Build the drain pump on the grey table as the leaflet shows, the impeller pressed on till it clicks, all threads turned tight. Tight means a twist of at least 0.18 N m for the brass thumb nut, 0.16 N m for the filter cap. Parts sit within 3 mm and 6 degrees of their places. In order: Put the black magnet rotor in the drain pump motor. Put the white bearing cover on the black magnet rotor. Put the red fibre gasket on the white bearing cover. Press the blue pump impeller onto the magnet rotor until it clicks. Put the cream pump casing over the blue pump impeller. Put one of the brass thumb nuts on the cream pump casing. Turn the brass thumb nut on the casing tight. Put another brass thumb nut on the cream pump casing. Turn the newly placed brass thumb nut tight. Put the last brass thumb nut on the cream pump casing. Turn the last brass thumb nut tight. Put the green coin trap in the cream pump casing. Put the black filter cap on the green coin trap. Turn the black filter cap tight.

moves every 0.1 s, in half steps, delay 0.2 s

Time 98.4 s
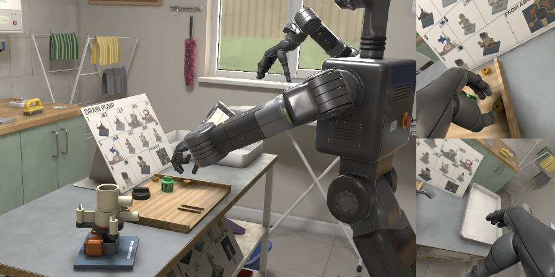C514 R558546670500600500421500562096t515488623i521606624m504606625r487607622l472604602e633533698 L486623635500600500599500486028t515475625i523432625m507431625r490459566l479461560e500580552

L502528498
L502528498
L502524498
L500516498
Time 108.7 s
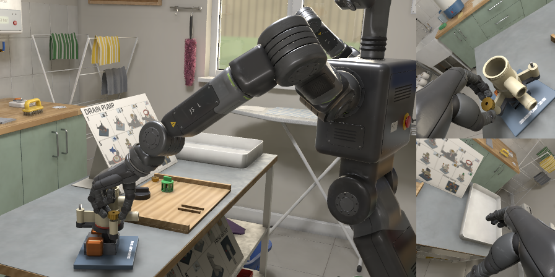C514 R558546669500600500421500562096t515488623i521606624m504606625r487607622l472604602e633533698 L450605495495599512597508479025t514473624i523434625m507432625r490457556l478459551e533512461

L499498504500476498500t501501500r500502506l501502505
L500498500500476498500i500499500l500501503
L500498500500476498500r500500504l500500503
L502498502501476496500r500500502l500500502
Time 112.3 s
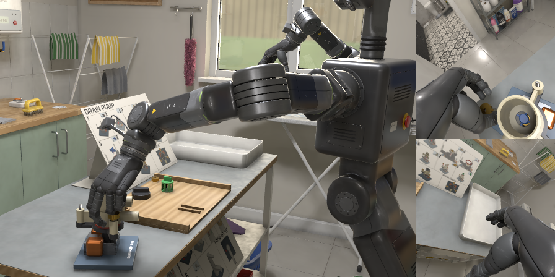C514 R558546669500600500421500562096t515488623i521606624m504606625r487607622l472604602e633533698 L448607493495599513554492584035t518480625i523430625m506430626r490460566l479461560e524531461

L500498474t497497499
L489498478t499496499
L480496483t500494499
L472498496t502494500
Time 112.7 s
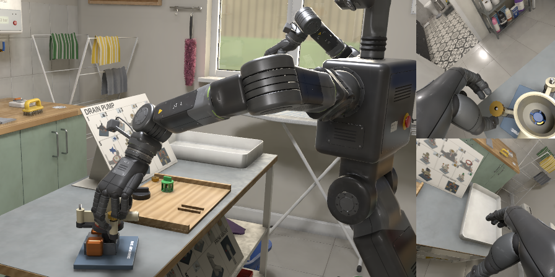C514 R558546669500600500421500562096t515488623i521606624m504606625r487607622l472604602e633533698 L450607488495599513554492584037t513482625i523430625m506430626r490460566l479461560e526528460

L469498505t504493500
L471498518t506493500
L477498529t509496500
L486498536t509501501
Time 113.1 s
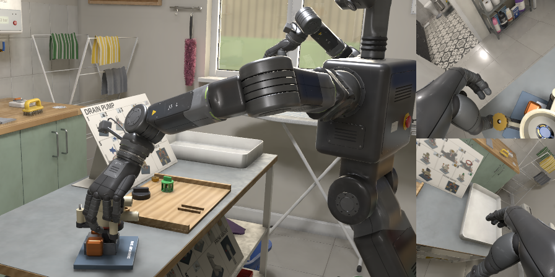C514 R558546669500600500421500562096t515488623i521606624m504606625r487607622l472604602e633533698 L446606486495599512554492584030t509475624i523430625m506430626r490460566l479461560e524531461

L498500538t508506502
L513500534t505509502
L524500526t501510502
L530500513t498509501
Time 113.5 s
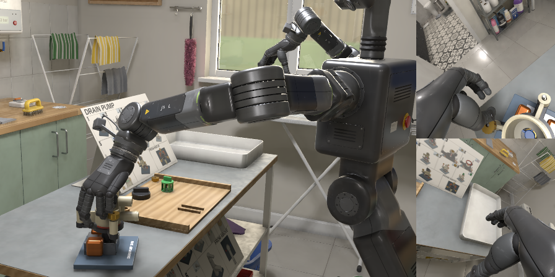C514 R558546669500600500421500562096t515488623i521606624m504606625r487607622l472604602e633533698 L443606491495599513554492584024t519469623i523430625m506430626r490460566l479461560e521533463

L531498498t496503500
L526498488t495500500
L519498481
L510498475t496496499
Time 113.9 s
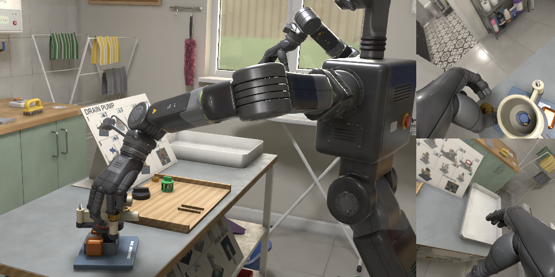C514 R558546669500600500421500562096t515488623i521606624m504606625r487607622l472604602e633533698 L449607493495599513554492584035t519480625i523430625m506430626r490460566l479461560e524530461

L500496474t498495499
L489496476t499493499
L479496481t500492499
L471498492t502492499
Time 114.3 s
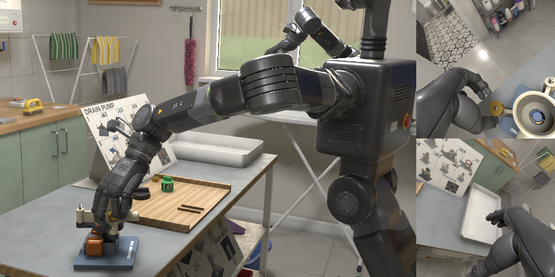C514 R558546669500600500421500562096t515488623i521606624m504606625r487607622l472604602e633533698 L450607488495599513554492584037t513481625i523430625m506430626r490460566l479461560e526528460

L469498503t504492499
L473498518t505495499
L477498529t506498500
L487498534t506502501
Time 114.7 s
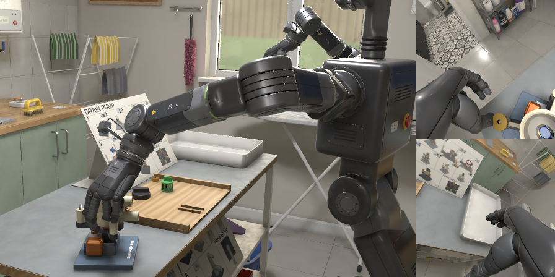C514 R558546669500600500421500562096t515488623i521606624m504606625r487607622l472604602e633533698 L446607486495599513554492584027t511472623i523430625m506430626r490460566l479461560e524531461

L498498538t506506502
L511500534t504509502
L522500528t501511502
L530500513t498512502
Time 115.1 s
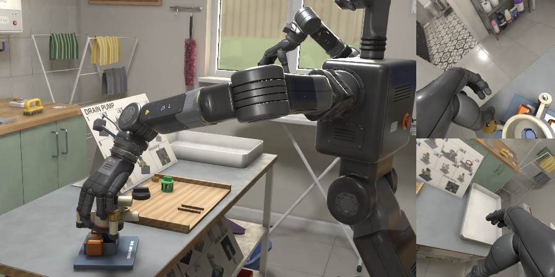C514 R558546669500600500421500562096t515488623i521606624m504606625r487607622l472604602e633533698 L443606492495599513554492584023t520468623i523430625m506430626r490460566l479461560e521533463

L530498502t496509501
L521498497t496505500
L508498499t496502500
Lt498497500
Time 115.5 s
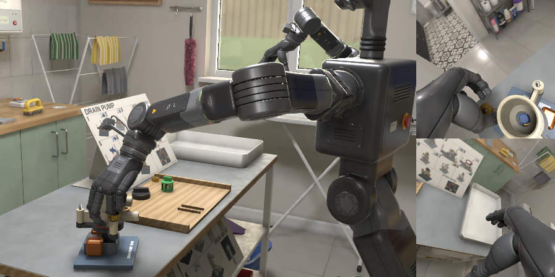C514 R558546669500600500421500562096t515488623i521606624m504606625r487607622l472604602e633533698 L448607493495599513554492584036t518480625i523430625m506430626r490460566l479461560e523531462

Lt499496500
Lt500495500
L505496497
L512498488t500496499
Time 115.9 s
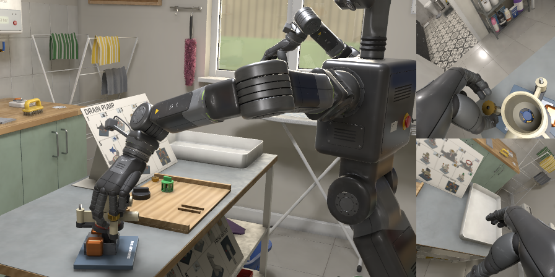C514 R558546669500600500421500562096t515488623i521606624m504606625r487607622l472604602e633533698 L449607493495599513554492584035t515480625i523430625m506430626r490460566l479461560e523531462

L511498477t500495499
L506498471
L494496471t498493499
L484498473t499491499
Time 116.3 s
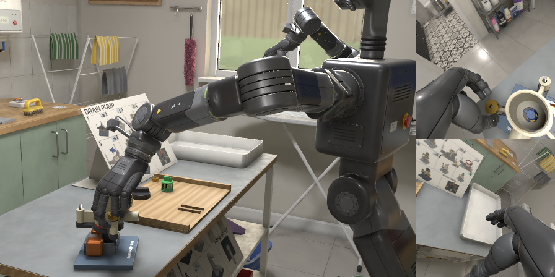C514 R558546669500600500421500562096t515488623i521606624m504606625r487607622l472604602e633533698 L450607491495599513554492584036t516481625i523430625m506430626r490460566l479461560e525528461

L474498484t502491499
L470500498t504491499
L472498512t505494499
L474498522t506498499
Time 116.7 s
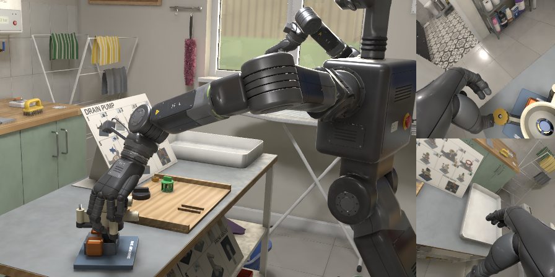C514 R558546669500600500421500562096t515488623i521606624m504606625r487607622l472604602e633533698 L447607486495599513554492584030t511475624i523430625m506430626r490460566l479461560e525529461

L483498532t506502500
L495498534t505506501
L507498531t502507502
L518500525t500509502
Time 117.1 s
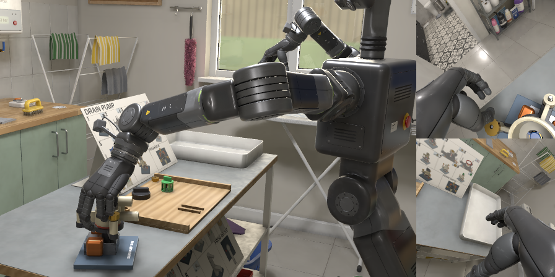C514 R558546669500600500421500562096t515488623i521606624m504606625r487607622l472604602e633533698 L443607490495599513554492584023t517468622i523430625m506430626r490460566l479461560e521533462

L526500516t498509502
L530498504t497506501
L529498492t496504501
L525498483t496502500
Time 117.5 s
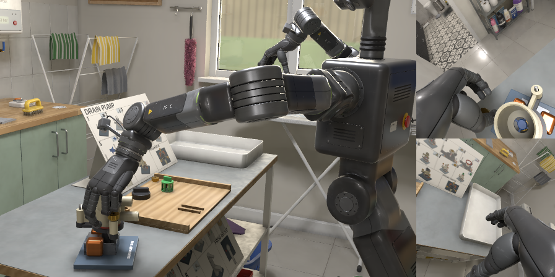C514 R558546669500600500421500562096t515488623i521606624m504606625r487607622l472604602e633533698 L446607494495599513554492584033t519477625i523430625m506430626r490460566l479461560e522532462

L516498476t496499500e520486489
L506496475t497497499
L494496475t498495499
L485498480t500495499
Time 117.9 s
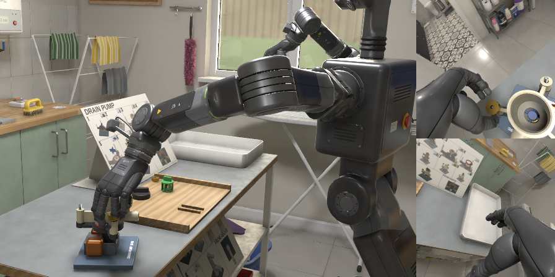C514 R558546669500600500421500562096t515488623i521606624m504606625r487607622l472604602e633533698 L450607490495599513554492584037t514482625i523430625m506430626r490460566l479461560e526529460

L475498488t502493499
L471498502
L472498512t505495500
L474498522t507497500
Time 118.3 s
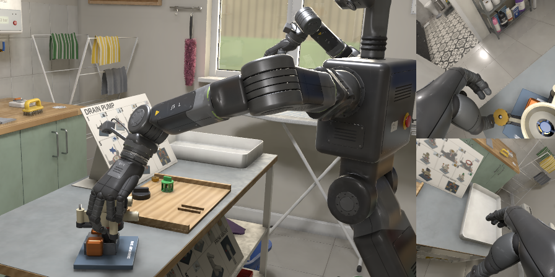C514 R558546669500600500421500562096t515488623i521606624m504606625r487607622l472604602e633533698 L447607486495599513554492584033t510478624i523430625m506430626r490460566l479461560e525530461

L483498534t508500501
L492500539t508504501
L506500537t506508502
L520500531t502510502
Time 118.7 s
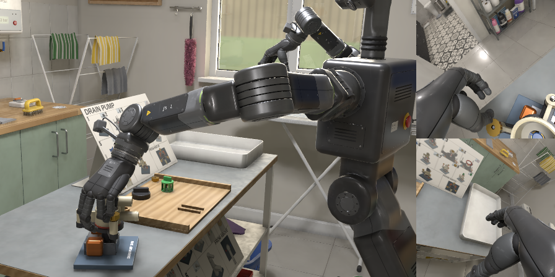C514 R558546669500600500421500562096t515488623i521606624m504606625r487607622l472604602e633533698 L443607489495599513554492584023t515468623i523430625m506430626r490460566l479461560e522533462

L528500518t499510502
L530498504t497505501
L525498498t496501500
Lt496499499
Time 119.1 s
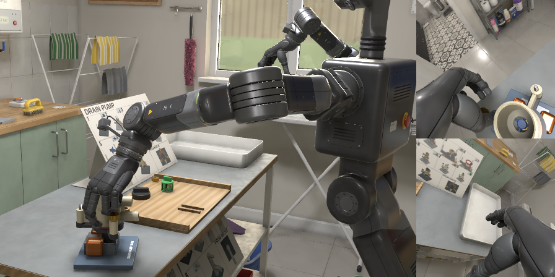C514 R558546669500600500421500562096t515488623i521606624m504606625r487607622l472604602e633533698 L446607494495599513554492584033t519478625i523430625m506430626r490460566l479461560e522532462

Lt496498499
Lt496497499
Lt496496499
L504496499
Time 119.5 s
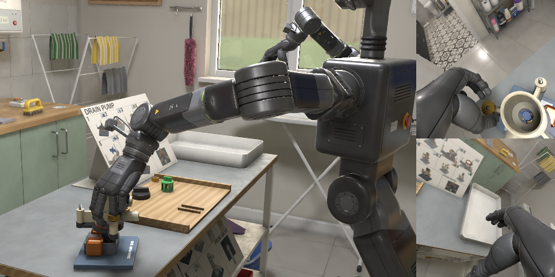C514 R558546669500600500421500562096t515488623i521606624m504606625r487607622l472604602e633533698 L448607493495599513554492584035t516480625i523430625m506430626r490460566l479461560e523531462

L510496489t497495499
L513496480
L510496473
L500496470t498493499
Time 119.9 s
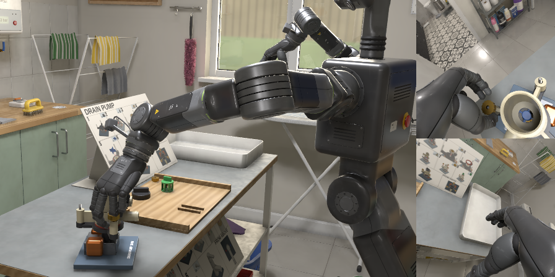C514 R558546669500600500421500562096t515488623i521606624m504606625r487607622l472604602e633533698 L450607492495599513554492584035t515480624i523430625m506430626r490460566l479461560e525530461

L488496474
L479498481t502492500
L474498496t503495500
L473498506t503498500
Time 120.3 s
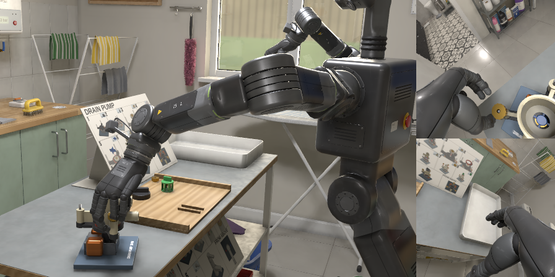C514 R558546669500600500421500562096t515488623i521606624m504606625r487607622l472604602e633533698 L449607487495599513554492584030t511475624i523430625m506430626r490460566l479461560e526529460

L475498516t504501500
L482498526t504503501
L491498531t505506502
L501500535t505508502
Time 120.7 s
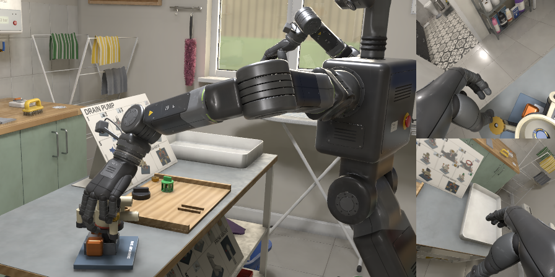C514 R558546669500600500421500562096t515488623i521606624m504606625r487607622l472604602e633533698 L444607487495599513554492584024t512469623i523430625m506430626r490460566l479461560e523532462

L513500532t503511502
L522500526t500512502
L530500513t497512501
L531498499t497507500
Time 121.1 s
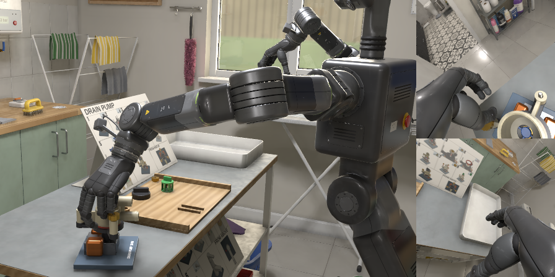C514 R558546669500600500421500562096t515488623i521606624m504606625r487607622l472604602e633533698 L444607493495599513554492584027t520472624i523430625m506430626r490460566l479461560e521533463

L526498488t497500500
L519498481t498496500
L510498475
L500496472t499493499
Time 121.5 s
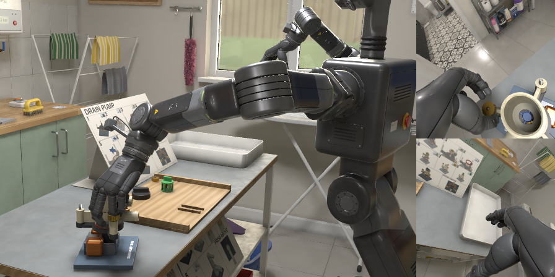C514 R558546669500600500421500562096t515488623i521606624m504606625r487607622l472604602e633533698 L449607492495599513554492584037t516482625i523430625m506430626r490460566l479461560e524530461

L489496478t500493499
L480496483t500491499
L473498494t502491499
L469498503t505491499
